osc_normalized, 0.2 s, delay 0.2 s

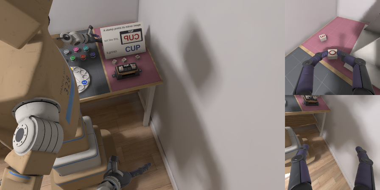R 254 -319 259, 55 53 -64, 82 -51 27, 126, tips 0 -74 146, 0 74 147. L 301 614 45, 68 50 -54, 59 -81 -1, 19, tips 0 18 145, 0 -17 146. Base. Camera 177 -552 1090, 21 51 -83, 95 -30 6

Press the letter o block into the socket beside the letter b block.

[-0.002, -0.004, -0.001, 0.000, 0.000, 0.000, -1.00, 0.000, 0.000, 0.000, 0.000, 0.000, 0.000, -0.133, -0.232, 0.054, -0.098, 0.113, 0.151, 0.93, 0.000, 0.000, 0.000, 0.000, 0.000, 0.000, 0.000, 0.000, 0.000]
